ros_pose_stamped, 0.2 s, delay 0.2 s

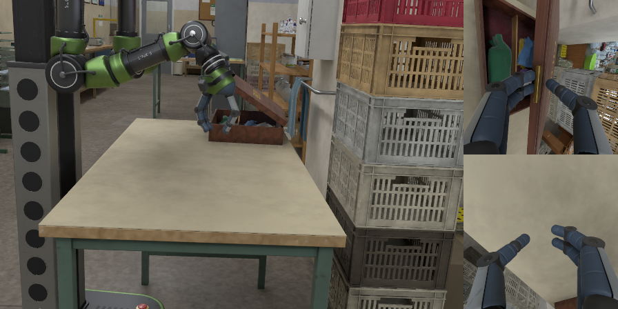R 443 -220 1032, 0 0 -100, -94 34 0, 34, tips 0 -26 145, 12 25 147, -12 25 146. L 373 587 1105, 65 27 -71, 73 4 69, 16, tips 0 17 146, 12 -16 147, -12 -15 147. Base. Camera 593 -1505 1286, -8 97 -25, 99 9 5
right_pose: {position: {x: 0.4433, y: -0.2197, z: 1.0322}, orientation: {x: 0.575, y: -0.818, z: -0.001, w: 0.002}}
right_gripper: {position: 0.0340}
right_thumb: {thumb_x: 0.0000, thumb_y: -0.0262, thumb_z: 0.1453}
right_index: {index_x: 0.0115, index_y: 0.0249, index_z: 0.1465}
right_middle: {middle_x: -0.0115, middle_y: 0.0248, middle_z: 0.1465}
left_pose: {position: {x: 0.3726, y: 0.5870, z: 1.1048}, orientation: {x: 0.602, y: 0.701, z: 0.341, w: 0.173}}
left_gripper: {position: 0.0157}
left_thumb: {thumb_x: 0.0000, thumb_y: 0.0172, thumb_z: 0.1456}
left_index: {index_x: 0.0115, index_y: -0.0160, index_z: 0.1469}
left_middle: {middle_x: -0.0115, middle_y: -0.0154, middle_z: 0.1466}
base: {forward: 0.0000, left: 0.0000, turn_left: 0.000}

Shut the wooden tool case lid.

right_pose: {position: {x: 0.4433, y: -0.2198, z: 1.0321}, orientation: {x: 0.575, y: -0.818, z: -0.002, w: 0.002}}
right_gripper: {position: 0.0341}
right_thumb: {thumb_x: 0.0000, thumb_y: -0.0263, thumb_z: 0.1453}
right_index: {index_x: 0.0115, index_y: 0.0250, index_z: 0.1465}
right_middle: {middle_x: -0.0115, middle_y: 0.0244, middle_z: 0.1464}
left_pose: {position: {x: 0.3695, y: 0.5875, z: 1.0988}, orientation: {x: 0.599, y: 0.699, z: 0.348, w: 0.178}}
left_gripper: {position: 0.0150}
left_thumb: {thumb_x: 0.0000, thumb_y: 0.0166, thumb_z: 0.1452}
left_index: {index_x: 0.0115, index_y: -0.0147, index_z: 0.1465}
left_middle: {middle_x: -0.0115, middle_y: -0.0151, middle_z: 0.1465}
base: {forward: 0.0000, left: 0.0001, turn_left: 0.000}
